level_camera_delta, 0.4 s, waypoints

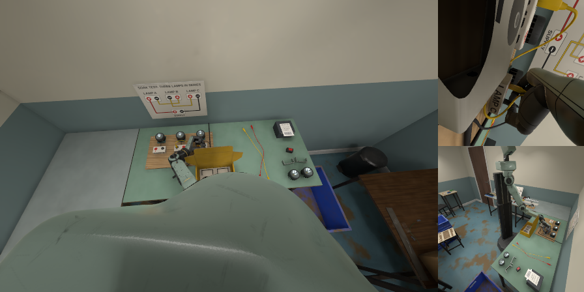R -101 895 544, 89 36 30, -32 0 95, 0, tips 19 43 129, 24 66 133, 8 54 75, -14 52 68. Base. Camera 950, 0 86 50, 100 0 0

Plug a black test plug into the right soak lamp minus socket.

R498493498500500500521t503484500i498520497m499498514r500496512 B500500500
